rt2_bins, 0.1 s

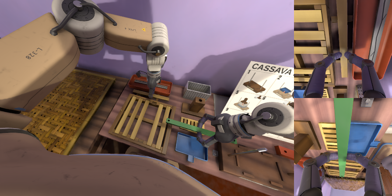R 279 -146 72, 9 35 -93, -100 6 -8, 12, tips 0 -16 130, 0 13 129. L 442 86 32, -2 0 -100, 100 -2 -2, 5, tips 0 12 145, 0 -10 146. Base. Head 16 55. Camera 99 19 496, 55 16 -82, 27 -96 0

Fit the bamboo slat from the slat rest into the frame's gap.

0 128 128 128 128 128 128 255 128 128 128 128 128 129 128 128 130 128 128 128 255 128 127 127 128 129 127 128 128 128 128 128
